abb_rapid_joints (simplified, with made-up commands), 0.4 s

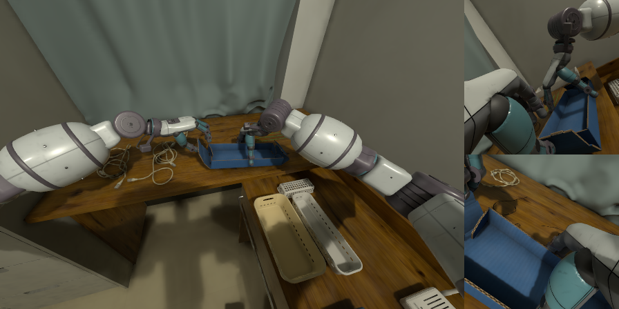R joints 85 46 -53 107 54 -76 44, 769 -153 158, -9 14 -99, 98 17 -6, 119, tips 22 -15 151, 30 137 150, 6 127 155. L joints 98 50 -71 105 105 -32 -29, 756 34 240, 20 -46 -86, -35 79 -50, 42, tips 21 -26 154, 30 -88 155, 6 -88 155. Torso joints 410. Base. Head -9 40. Camera 229 -12 611, 76 -11 -64, -15 -99 0
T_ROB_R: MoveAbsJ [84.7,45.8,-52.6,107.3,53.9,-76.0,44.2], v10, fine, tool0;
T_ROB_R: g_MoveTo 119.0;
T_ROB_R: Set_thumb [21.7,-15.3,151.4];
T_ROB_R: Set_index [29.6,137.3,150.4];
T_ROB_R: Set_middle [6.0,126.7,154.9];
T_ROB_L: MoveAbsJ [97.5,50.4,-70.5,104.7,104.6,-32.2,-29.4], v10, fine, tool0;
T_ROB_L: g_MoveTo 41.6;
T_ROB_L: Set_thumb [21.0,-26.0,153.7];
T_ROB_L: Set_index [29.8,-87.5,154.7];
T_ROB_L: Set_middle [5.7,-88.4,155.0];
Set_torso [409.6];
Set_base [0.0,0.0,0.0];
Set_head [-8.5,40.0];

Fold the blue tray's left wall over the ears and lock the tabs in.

T_ROB_R: MoveAbsJ [85.1,44.4,-55.1,107.4,49.6,-78.1,44.6], v40, fine, tool0;
T_ROB_R: g_MoveTo 111.8;
T_ROB_R: Set_thumb [23.9,36.7,156.4];
T_ROB_R: Set_index [28.4,114.7,157.2];
T_ROB_R: Set_middle [5.8,112.4,155.6];
T_ROB_L: MoveAbsJ [97.6,49.3,-70.3,103.9,106.4,-34.7,-32.0], v30, fine, tool0;
T_ROB_L: g_MoveTo 12.1;
T_ROB_L: Set_thumb [23.2,-52.3,146.7];
T_ROB_L: Set_index [29.8,-72.2,150.7];
T_ROB_L: Set_middle [5.7,-79.5,152.0];
Set_torso [411.0];
